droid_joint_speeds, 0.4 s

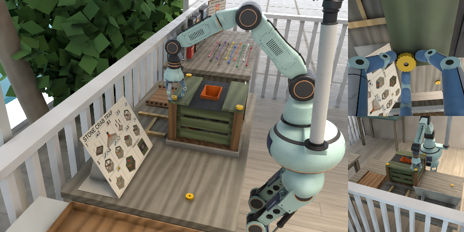R joints -1 32 84 0 58 -142, 550 9 275, -1 0 -100, -80 60 0, 38, tips 0 -27 146, 24 13 147, -24 14 146. Torso joints 287. Base. Camera 164 1430 951, 23 -85 -47, -96 -27 3

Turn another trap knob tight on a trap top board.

[0.00, 0.00, 0.00, -0.01, 0.01, -0.85, 0.91, 0.000, 0.009, -0.004, -0.015, -0.008, -0.008, 0.015, -0.007, -0.006, 0.000, 0.000, 0.000, 0.000]
